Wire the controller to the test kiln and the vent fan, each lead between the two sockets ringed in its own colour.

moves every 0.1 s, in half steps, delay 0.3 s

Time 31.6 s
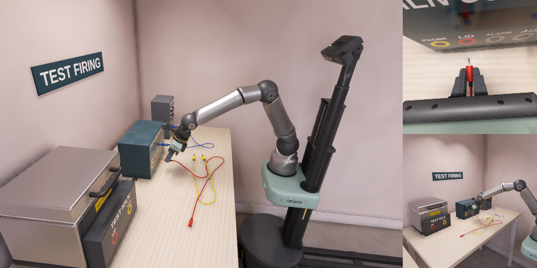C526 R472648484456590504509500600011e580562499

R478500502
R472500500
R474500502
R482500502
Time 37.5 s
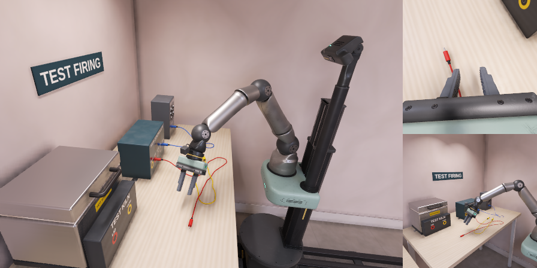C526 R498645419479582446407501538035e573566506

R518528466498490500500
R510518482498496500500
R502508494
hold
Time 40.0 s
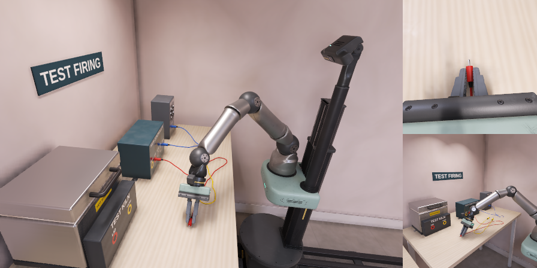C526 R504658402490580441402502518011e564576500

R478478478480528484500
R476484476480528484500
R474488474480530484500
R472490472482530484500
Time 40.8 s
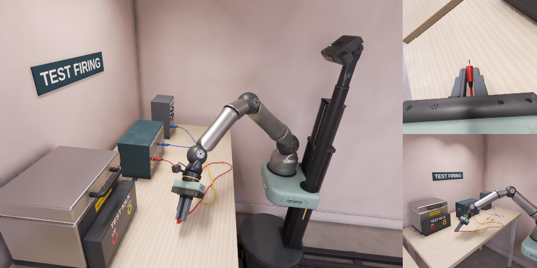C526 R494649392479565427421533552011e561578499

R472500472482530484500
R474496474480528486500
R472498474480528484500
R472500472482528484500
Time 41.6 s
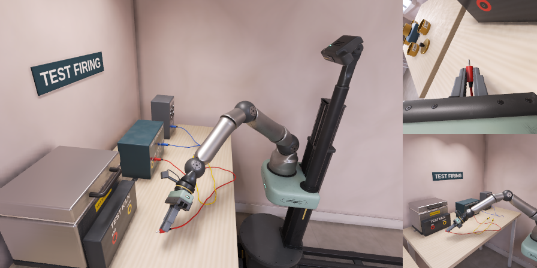C526 R482649380459550424460565565011e558586491

R470498476480530484500
R468498480482530484500
R468498482482528486500
R464500484482528486500
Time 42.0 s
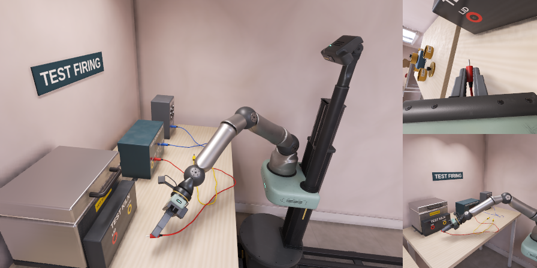C526 R475649375448545427482578560011e559591484

R462502488484524486500
R462498492490514492500
R462498498498506498500
R478498500
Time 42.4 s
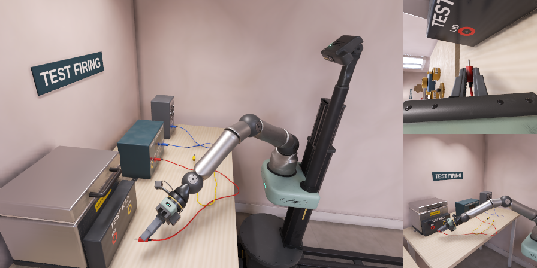C526 R467649372438541433503586551011e563596473

hold
hold
hold
hold
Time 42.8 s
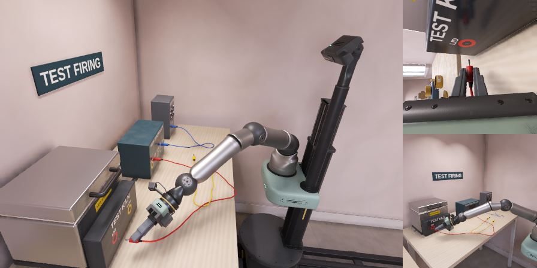C526 R462648372437541434505587550011e565600467

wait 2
R498500500
R488500498500502500500
R476498498500504502500
R472500498
R472500502
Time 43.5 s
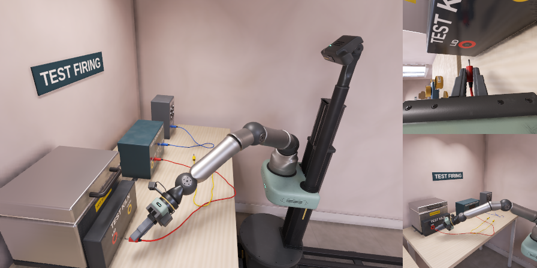C526 R461648372436541435505586550011e565601466

R480500500
R484498500
R486500500
R486502502
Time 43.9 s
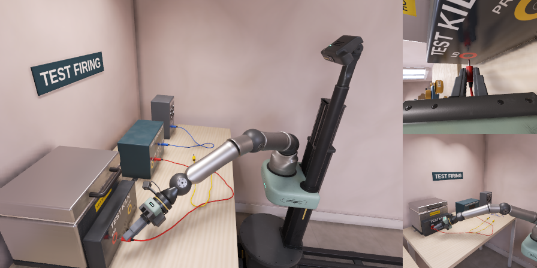C526 R455648372435541435505586550011e564608463

R484500502
R482500502
R482500502
R480500502
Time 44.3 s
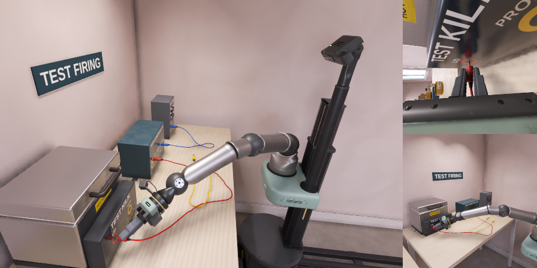C526 R452648372436541435505586550011e563612463

R478500502
R482500502
R478500502
hold
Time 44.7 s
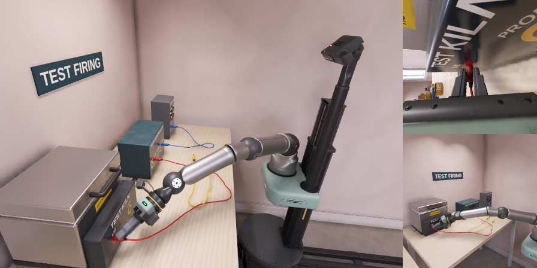C526 R451648372437542435505586550011e561617463

R478500502
hold
hold
R498500502498502502500
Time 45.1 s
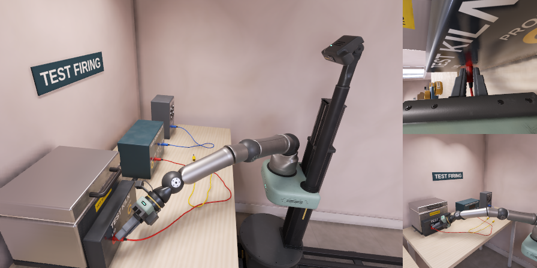C526 R451648372437543435505586551011e560618463

R500500502498504504500
hold
R498498504
hold
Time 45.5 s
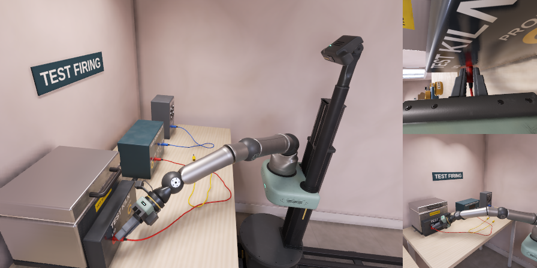C526 R450648372436541435505586550011e561616463

hold
R500500500500500500500
hold
hold
hold
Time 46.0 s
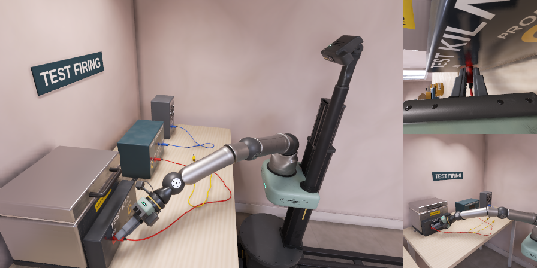C526 R450648372436541435505586550011e561616463

R502500500500500500524
hold
hold
hold
R502496508
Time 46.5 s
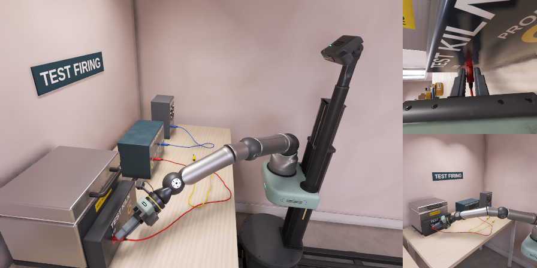C526 R451648372436541435505586550035e561615463

R514486522500502500500
R530476538500504498500
R545470556506510494500
R545474574512516488500
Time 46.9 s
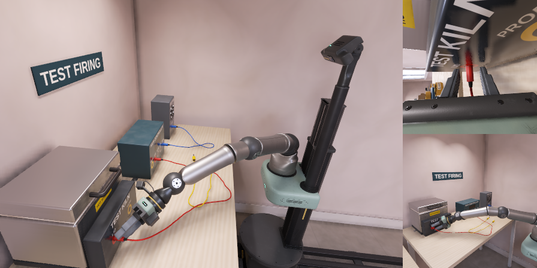C526 R451648373436541435505586550035e563609464

R541484588514522482500
R535498602516528480500
R533502604518528480500
R531504604518528480500
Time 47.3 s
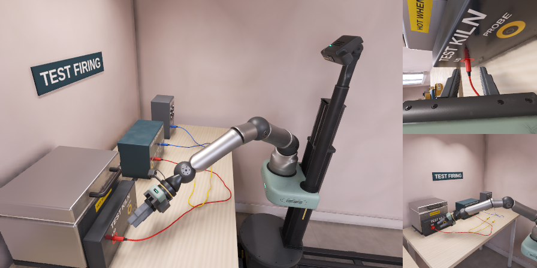C526 R461642386433548443515583553035e575587467

R531504606516530480500
R533504602516530480500
R531502602518528480500
R531504602518528480500e540500480
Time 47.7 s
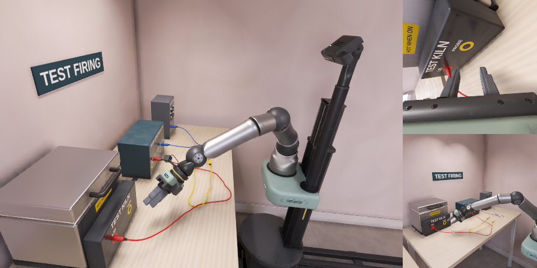C526 R469643409432564464538573557035e590579463

R533504602518528480500
R533504600518528480500
R531504602518528480500
R533504602518528480500
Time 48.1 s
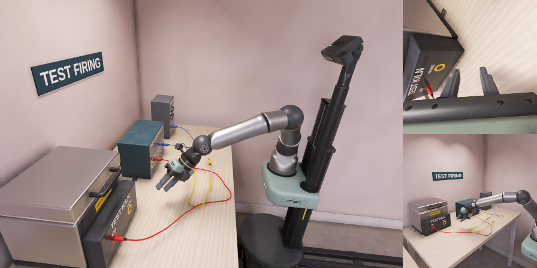C526 R476644431438577485560559555035e599577460

R533504602518530480500
R533502602518530480500
R533504602518528480500e496512490
R533502602518528480500
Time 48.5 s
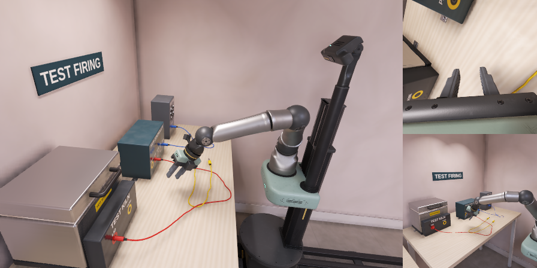C526 R484645452450586506578542547035e602577459

R533502600518528480500
R533502602518528480500
R533506600518528480500
R533508600516526480500
